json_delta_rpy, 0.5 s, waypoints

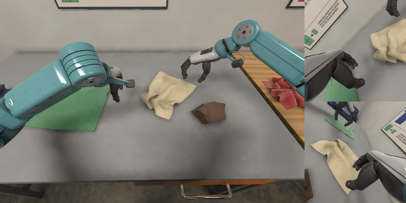R 632 -171 907, 3 5 -100, 41 91 6, 46, tips 15 16 124, 21 77 126, 4 77 126. L 529 124 919, 6 0 -100, -100 -4 -6, 46, tips 15 -17 124, 21 -77 125, 4 -77 125. Base. Head 0 49. Camera 191 0 1255, 66 0 -75, 0 -100 0

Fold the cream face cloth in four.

{"right": {"position": {"x": 28.9, "y": 8.1, "z": -29.5}, "rotation": {"roll": -1.5, "pitch": 0.6, "yaw": 17.8}, "thumb": {"thumb_x": -0.1, "thumb_y": 0.4, "thumb_z": 0.0}, "index": {"index_x": 0.0, "index_y": -0.2, "index_z": 0.0}, "middle": {"middle_x": 0.0, "middle_y": -0.1, "middle_z": 0.0}}, "left": {"position": {"x": -7.4, "y": -171.4, "z": -41.8}, "rotation": {"roll": -0.1, "pitch": 2.1, "yaw": 11.6}, "grip": 0.48, "thumb": {"thumb_x": 0.1, "thumb_y": 0.0, "thumb_z": 0.1}, "index": {"index_x": 0.0, "index_y": 0.8, "index_z": 0.0}, "middle": {"middle_x": 0.0, "middle_y": 0.1, "middle_z": 0.0}}, "base": {"forward": -0.1, "left": -0.2, "turn_left": 0.0}}
